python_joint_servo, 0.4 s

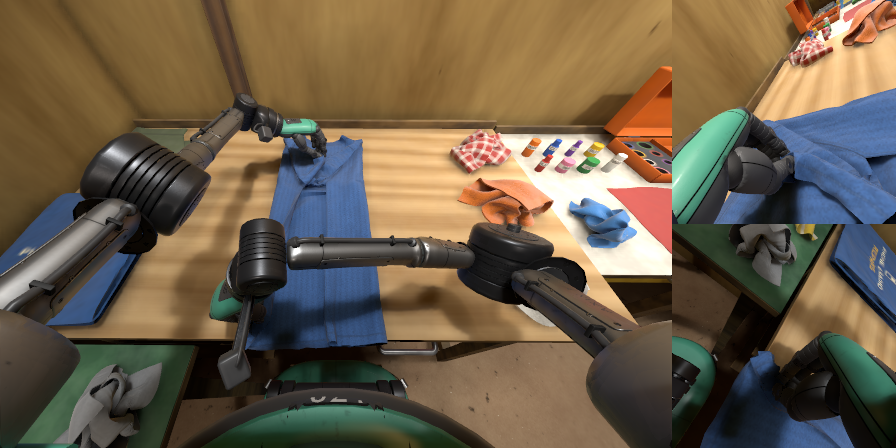R joints 62 9 -82 117 53 -82 11, 242 141 852, 0 -21 -98, 2 98 -21, 0, tips 17 46 122, 17 60 126, 3 52 125, -12 49 121, -27 51 109. L joints 80 3 -41 11 98 -66 -76, 689 51 870, 2 -36 -93, -42 84 -34, 0, tips 19 -50 121, 16 -62 127, 4 -52 123, -12 -50 121, -27 -52 109. Torso joints 237. Base. Head 0 46. Camera 137 0 1279, 60 0 -80, 0 -100 0
right.servo_j([1.079, 0.161, -1.428, 2.047, 0.924, -1.433, 0.194])
right.gripper.move(0.000)
right.move_thumb(0.017, 0.046, 0.122)
right.move_index(0.017, 0.060, 0.126)
right.move_middle(0.003, 0.052, 0.125)
right.move_ring(-0.012, 0.049, 0.121)
right.move_little(-0.027, 0.051, 0.109)
left.servo_j([1.403, 0.057, -0.707, 0.191, 1.707, -1.159, -1.329])
left.gripper.move(0.000)
left.move_thumb(0.019, -0.050, 0.121)
left.move_index(0.016, -0.062, 0.127)
left.move_middle(0.004, -0.052, 0.123)
left.move_ring(-0.012, -0.050, 0.121)
left.move_little(-0.027, -0.052, 0.109)
torso.move(0.237)
base.move(0.000, 0.000, 0.000)
head.move(0.000, 0.798)

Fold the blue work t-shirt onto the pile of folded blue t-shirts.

right.servo_j([1.094, 0.132, -1.429, 2.036, 0.940, -1.473, 0.210])
right.gripper.move(0.004)
right.move_thumb(0.015, 0.034, 0.124)
right.move_index(0.021, 0.059, 0.125)
right.move_middle(0.004, 0.060, 0.125)
right.move_ring(-0.012, 0.060, 0.122)
right.move_little(-0.028, 0.061, 0.109)
left.servo_j([1.256, 0.192, -0.745, 0.549, 1.692, -1.076, -1.134])
left.gripper.move(0.005)
left.move_thumb(0.015, -0.033, 0.124)
left.move_index(0.021, -0.060, 0.125)
left.move_middle(0.004, -0.061, 0.125)
left.move_ring(-0.012, -0.059, 0.121)
left.move_little(-0.027, -0.062, 0.109)
head.move(0.000, 0.796)
